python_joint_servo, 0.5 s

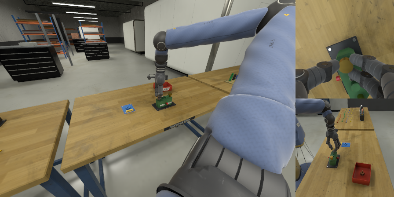R joints 4 120 -1 121 -76 27 169, 504 -603 102, 0 -1 -100, 70 -71 1, 16, tips 0 -20 176, 15 18 177, -15 18 178. Torso joints 538. Camera 115 -74 477, 59 -62 -52, -73 -69 0
arm.servo_j([0.065, 2.101, -0.014, 2.118, -1.327, 0.464, 2.945])
arm.gripper.move(0.016)
arm.move_thumb(0.000, -0.020, 0.176)
arm.move_index(0.015, 0.018, 0.177)
arm.move_middle(-0.015, 0.018, 0.178)
torso.move(0.538)

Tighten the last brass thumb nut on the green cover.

arm.servo_j([0.072, 2.150, -0.054, 2.119, -1.271, 0.489, 2.458])
arm.gripper.move(0.026)
arm.move_thumb(0.000, -0.026, 0.176)
arm.move_index(0.015, 0.023, 0.178)
arm.move_middle(-0.015, 0.023, 0.178)
